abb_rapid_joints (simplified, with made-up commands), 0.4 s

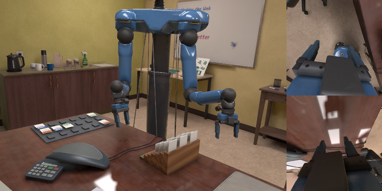R joints -12 -5 115 13 -97 133, 429 -94 88, 17 25 -95, -88 47 -3, 61. L joints 42 6 104 0 -104 -20, 384 490 88, 8 7 -99, 38 -93 -4, 94. Torso joints 678. Base. Camera 1621 357 598, -93 -26 -25, -28 96 3
T_ROB_R: MoveAbsJ [-11.7,-4.7,114.6,12.6,-97.0,132.5], v10, fine, tool0;
T_ROB_R: g_MoveTo 61.2;
T_ROB_L: MoveAbsJ [42.0,6.1,104.0,-0.1,-104.2,-20.0], v10, fine, tool0;
T_ROB_L: g_MoveTo 94.0;
Set_torso [678.2];
Set_base [0.0,0.0,0.0];

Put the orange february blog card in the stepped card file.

T_ROB_R: MoveAbsJ [-6.7,-12.4,121.6,-0.3,-108.1,122.7], v400, fine, tool0;
Set_base [0.0,-0.1,0.0];
